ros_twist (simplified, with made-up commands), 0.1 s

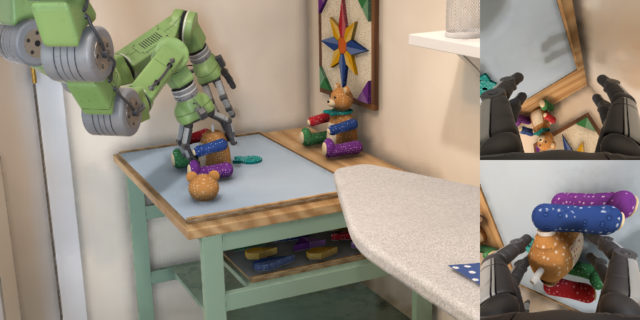R 479 177 70, 37 4 -93, -93 0 -37, 88, tips 18 -52 147, 18 52 147, -18 52 147, -18 -52 147. L 602 397 136, 48 19 -86, 37 84 39, 116, tips 18 66 147, 18 -66 147, -18 -66 147, -18 66 147. Base. Camera -137 -1600 577, 35 90 -28, 93 -37 -4

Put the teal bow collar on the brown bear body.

right_twist: {linear: {x: -0.054, y: -0.011, z: 0.142}, angular: {x: 0.00, y: 0.00, z: 0.00}}
right_gripper: {position: 0.088}
right_thumb: {thumb_x: 0.000, thumb_y: 0.000, thumb_z: 0.000}
right_index: {index_x: 0.000, index_y: 0.000, index_z: 0.000}
right_middle: {middle_x: 0.000, middle_y: 0.000, middle_z: 0.000}
right_ring: {ring_x: 0.000, ring_y: 0.000, ring_z: 0.000}
left_twist: {linear: {x: -0.008, y: -0.065, z: -0.023}, angular: {x: -0.12, y: 0.19, z: 0.00}}
left_gripper: {position: 0.100}
left_thumb: {thumb_x: 0.000, thumb_y: -0.021, thumb_z: 0.000}
left_index: {index_x: 0.000, index_y: 0.046, index_z: 0.000}
left_middle: {middle_x: 0.000, middle_y: 0.041, middle_z: 0.000}
left_ring: {ring_x: 0.000, ring_y: -0.034, ring_z: 0.000}
cmd_vel: {linear: {x: 0.000, y: 0.000}, angular: {z: 0.00}}
